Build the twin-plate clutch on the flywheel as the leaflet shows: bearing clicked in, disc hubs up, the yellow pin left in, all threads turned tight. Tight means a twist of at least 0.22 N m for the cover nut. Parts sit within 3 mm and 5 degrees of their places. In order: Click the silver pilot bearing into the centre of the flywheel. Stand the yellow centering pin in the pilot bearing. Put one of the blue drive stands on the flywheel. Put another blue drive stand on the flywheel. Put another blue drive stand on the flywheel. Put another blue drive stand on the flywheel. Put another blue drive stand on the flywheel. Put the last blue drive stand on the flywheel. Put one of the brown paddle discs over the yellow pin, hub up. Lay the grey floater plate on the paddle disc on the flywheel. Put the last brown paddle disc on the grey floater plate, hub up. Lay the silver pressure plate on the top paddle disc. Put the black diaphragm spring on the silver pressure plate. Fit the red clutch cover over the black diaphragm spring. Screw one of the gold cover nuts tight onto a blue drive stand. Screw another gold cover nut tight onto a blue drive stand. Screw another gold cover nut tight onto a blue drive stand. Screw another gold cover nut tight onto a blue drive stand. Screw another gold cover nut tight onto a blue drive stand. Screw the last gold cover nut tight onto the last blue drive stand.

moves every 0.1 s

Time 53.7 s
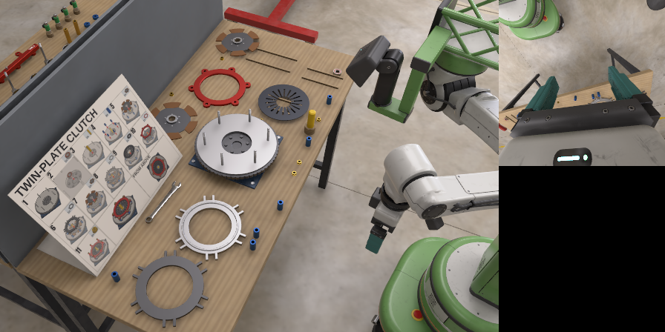C551 R571739392500600500444500417094e650698405

hold
R500497500
R500491500e500491500
R500483500e500482500
R500476500e500477500
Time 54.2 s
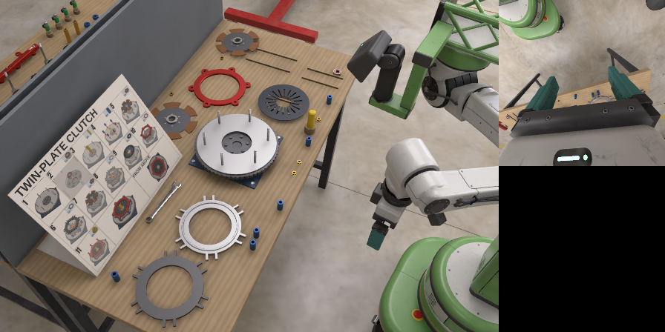C551 R571734392500600500444500417094e650694405

R500472500e499476500
R500473500e499476500
R500476500e500476500
R500478500e500477500
R500478500e500478500
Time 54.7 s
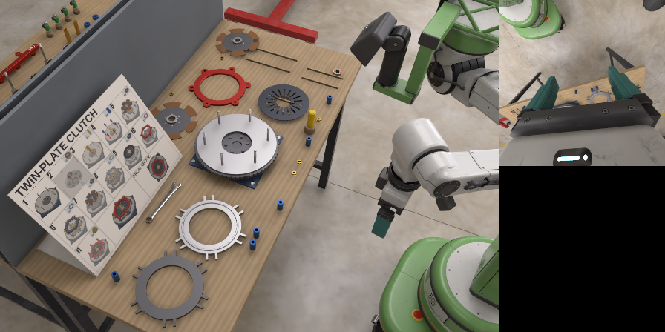C551 R571720392500600500444500417094e650682405

R501483500e501481500
R501491500e501488500
hold
hold
hold
hold
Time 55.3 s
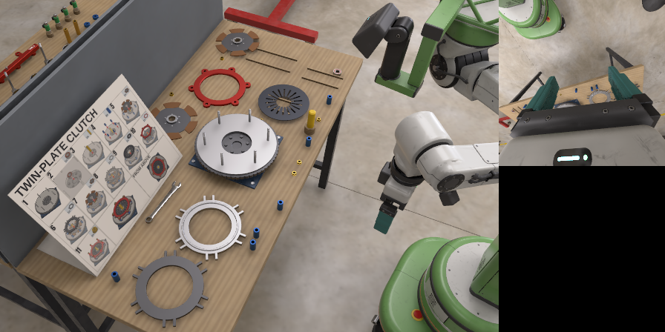C551 R571717392500600500444500417094e650677405

hold
B502501503
B509505516
B519511533
B526516545
B526517547
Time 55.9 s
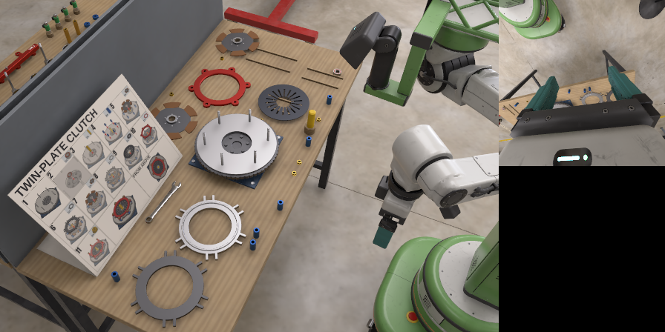C551 R568717381500600500452500413094e646677402

R500500500 B521513539
B512507523
hold
hold
hold
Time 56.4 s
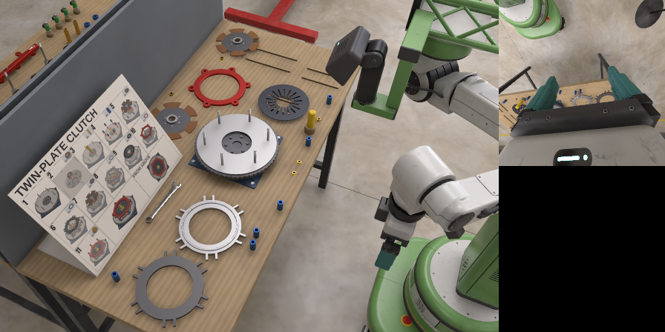C551 R566717372500600500458500409094e643677398

hold
hold
R494498510504499501500
R487496521508499503500
R480494532512499504500
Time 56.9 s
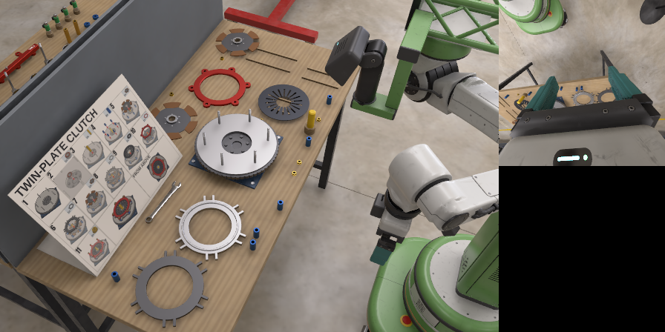C551 R563716376498600505459504409094e641678397

R476492540515498505500e488508493
R470490547518498506500e485509492
R469489551520498506500e483514491
R468489553521498506500e483517491
R468488553521497506500e483520491
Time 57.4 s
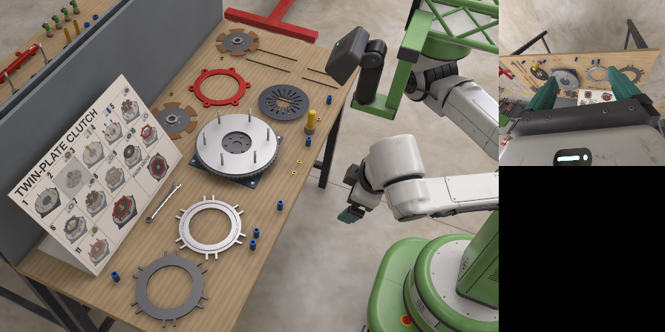C551 R549712400488593536461529413094e633684393

R468487553521497507500e482519492
R468487552521498506500e480521492
R469486552522498506500e479523493
R469485553522498506500e478528493
R470484553523498505500e477529493
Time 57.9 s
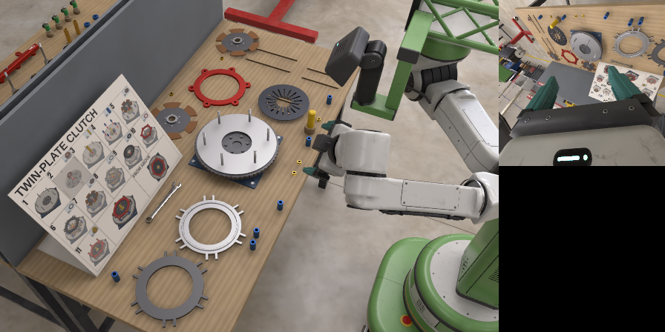C551 R532705428477571566460555427094e623695389

R470483552523498505500e474529495
R471484551523498505500e473530497
R471483552523498504500e472532499
R472482552524498504500e466541502
R473481552524499503500e459552507
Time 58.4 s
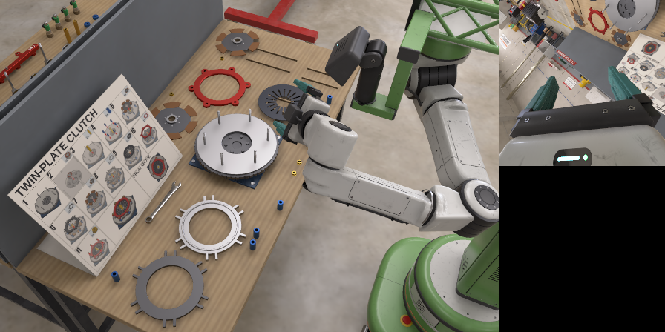C551 R517696455471538588457577453094e607711388

R474481551525499503500e455556513
R474481551525499502500e456554518
R476481551525498502500
R477479551525498501500
R478479550526499500500
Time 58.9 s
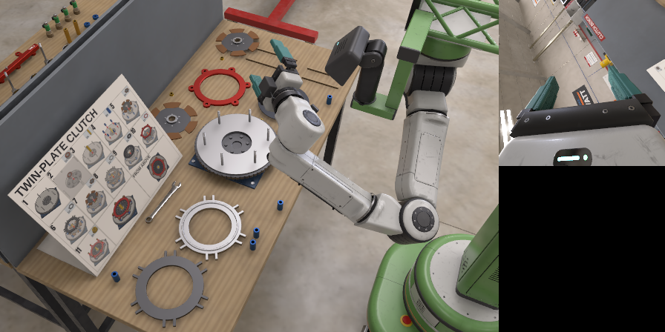C551 R504686481469496595455589490094e585736397

R478480550526499499500e459540534
R480480551526499498500e458543544
R482480551527499498500e458546555
R483481551528499497500e461546563
R484483549527499496500e465542570
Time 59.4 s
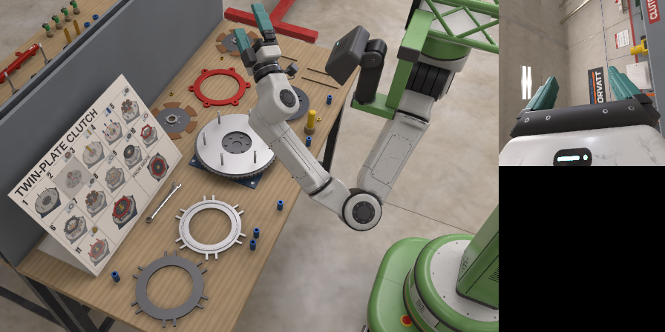C551 R494675508468454583459585532094e563758422

R487485546525500495500
R489488542523500494500
R491491537520500494500
R494493533517500494500
R495494530515501494500
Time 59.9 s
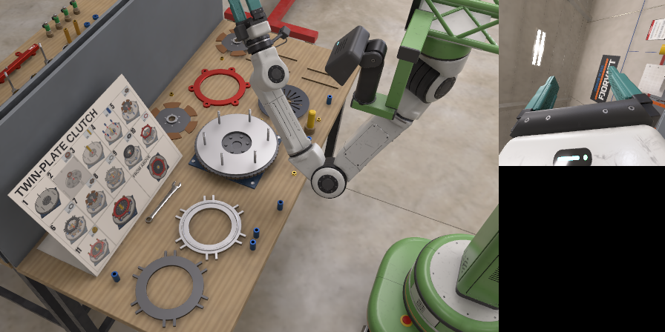C551 R489669529463429560468571563094e553774459

R497495527514502494500
R498498525513502493500
R499500524512502493500
R499500523511502493500
R500501522510502493500
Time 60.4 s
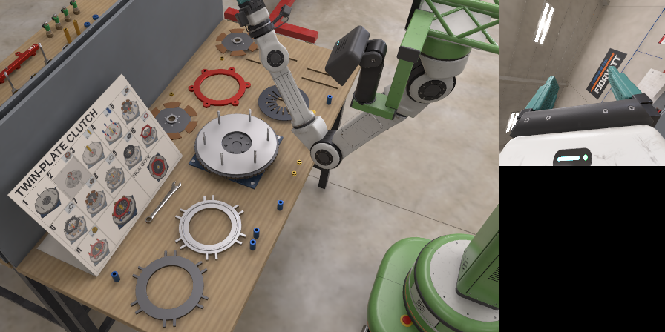C551 R487668542456423545479558579094e558779490

R502501521510503492500
R503502522510504491500
R504504523510504489500
R506507524509504487500
R508508525509504486500
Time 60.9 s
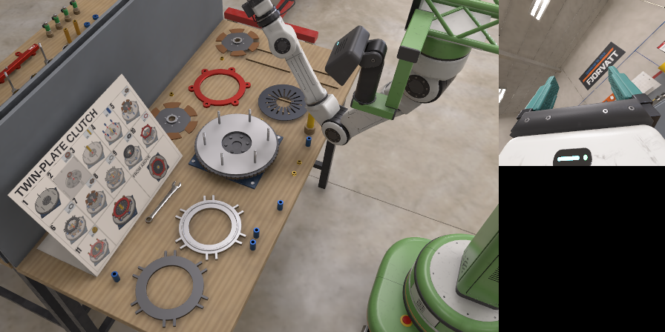C551 R489670554445425536494546588094e570780513

R510511526509504484500e535495541
R513515528509504481500e539494538
R516520528509503479500e543494534
R520524530509503477500e546493530
R524529531508503474500e547492525
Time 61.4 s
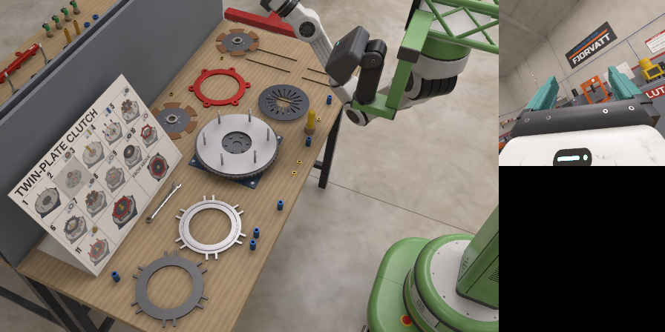C551 R496680568424443529514530594094e590777531

R529533531508502472460e546492519
R533536530508501472460e543492515
R534539529507501472460
R535540527506500472500
R535541526506499472460
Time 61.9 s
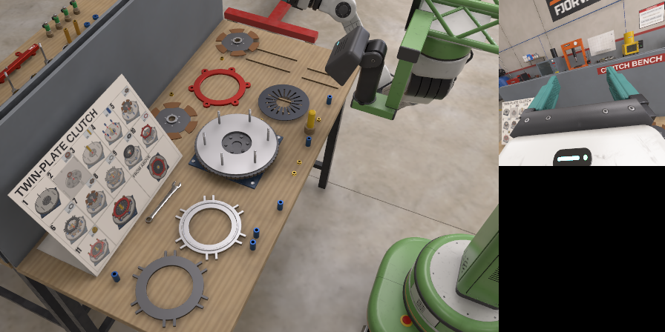C551 R512699583405483526526507596083e612773538

R537541525505497472463
R537542523505497473500
R538542522504496473500
R539542521504495473500
R540542520504494474500
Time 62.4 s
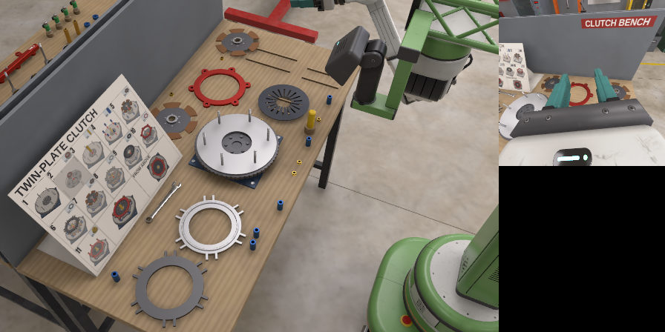C551 R532722595406527521518487598046e628766543

R540543519504494474500
R539543518503493474500
R540543517502493474500
R540545516502492474500
R541545516502491474500
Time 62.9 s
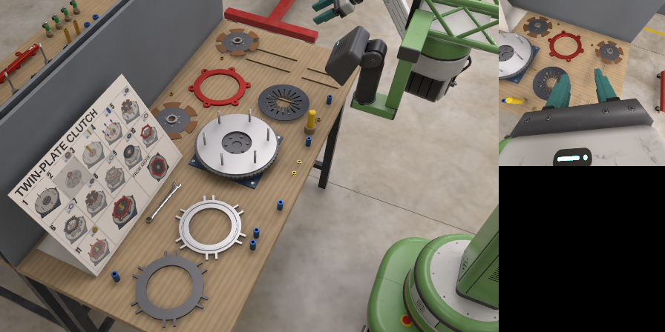C551 R553745604426566513497478597046e640756547

R540545516502490474500
R539546515502489473500
R538547513501488472500
R537548513501488471500
R534549511501487471500
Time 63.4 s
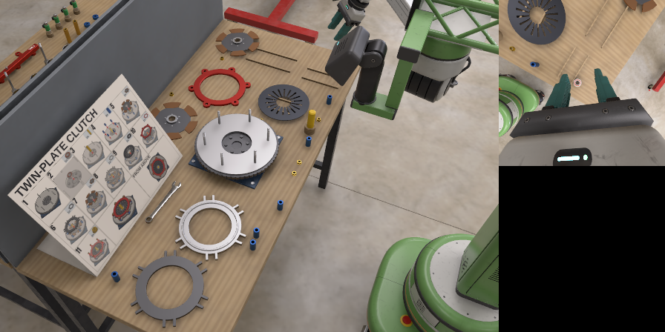C551 R574770612464593503467484593046e645745552

R529550508500486470500
R521551506500488474500
R512552504500492483500
R506549502
R500543500501500499500e494520491
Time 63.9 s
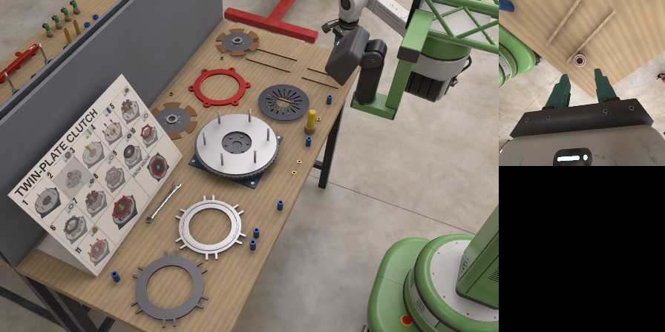C551 R583797615499600499448500585046e641743556

R499532499
R500522499500500500500
R502511500500499499500
hold
R500500500
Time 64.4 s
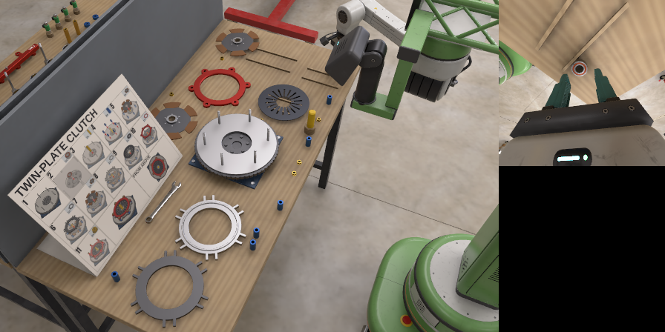C551 R584807615500600500448500585046e639747554

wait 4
R499499500
hold
hold
hold
Re502494503
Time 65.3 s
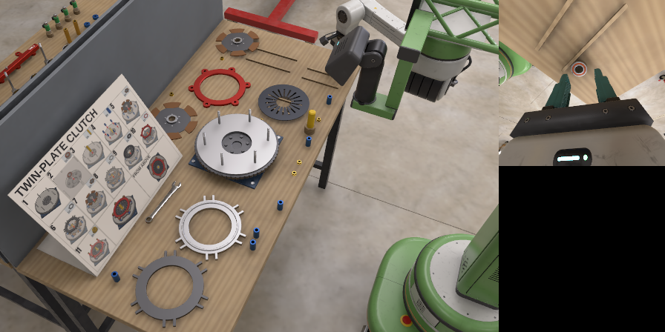C551 R583807615500600500448500585046e639747554

Re506484507
R500499500e508476510
Re508473511
Re506472511
Re504471511
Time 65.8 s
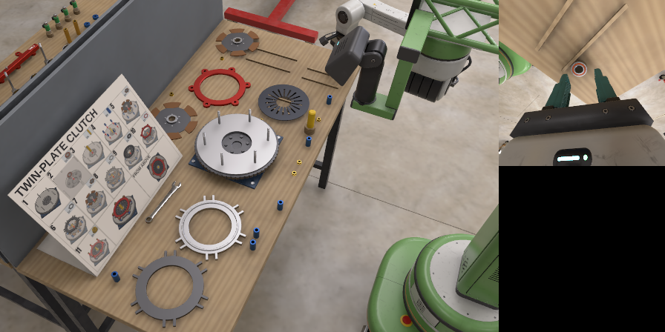C551 R583807615500600500448500585046e643736559

Re502471511
Re501470510
Re498472510
hold
hold
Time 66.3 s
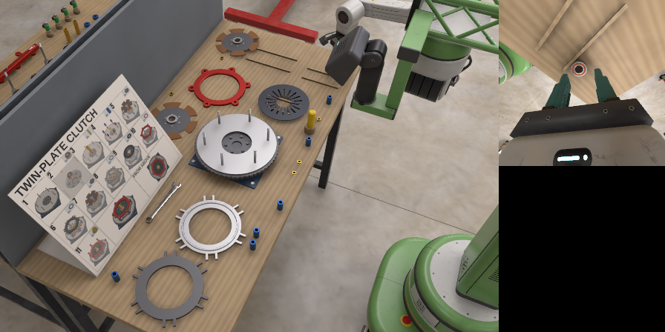C551 R583807615500600500448500585046e642722563

hold
R500501499500495500500
R499502498500489500500
R498504498500481500500
R498505497500475500500
